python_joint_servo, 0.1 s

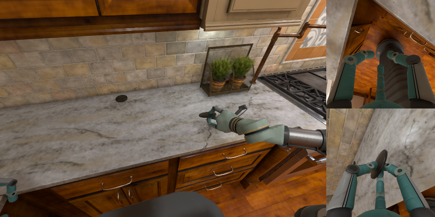R joints 49 81 -72 132 27 -56 -88, 499 -357 124, 85 7 -53, -53 -5 -85, 2, tips 0 -16 146, 4 2 145, -6 2 145. L joints 109 84 -108 135 -123 108 -14, 306 383 137, 0 0 -100, 86 -50 0, 35, tips 0 26 147, 22 -12 147, -22 -13 147. Torso joints 459. Base. Head -14 41. Camera 106 -19 587, 73 -19 -66, -25 -97 0
right.servo_j([0.850, 1.411, -1.254, 2.312, 0.464, -0.979, -1.532])
right.gripper.move(0.002)
right.move_thumb(0.000, -0.016, 0.146)
right.move_index(0.004, 0.002, 0.145)
right.move_middle(-0.006, 0.002, 0.145)
left.servo_j([1.897, 1.474, -1.893, 2.362, -2.149, 1.881, -0.245])
left.gripper.move(0.035)
left.move_thumb(0.000, 0.026, 0.147)
left.move_index(0.022, -0.012, 0.147)
left.move_middle(-0.022, -0.013, 0.147)
torso.move(0.459)
base.move(0.000, 0.000, 0.000)
head.move(-0.249, 0.721)

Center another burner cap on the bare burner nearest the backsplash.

right.servo_j([0.849, 1.414, -1.254, 2.314, 0.460, -0.977, -1.529])
right.gripper.move(0.014)
right.move_thumb(0.000, 0.003, 0.135)
right.move_index(-0.019, -0.011, 0.126)
right.move_middle(0.018, -0.009, 0.126)
left.servo_j([1.897, 1.475, -1.892, 2.364, -2.149, 1.883, -0.244])
left.gripper.move(0.036)
left.move_thumb(0.000, 0.027, 0.147)
left.move_index(0.022, -0.013, 0.147)
base.move(-0.001, -0.035, 0.000)
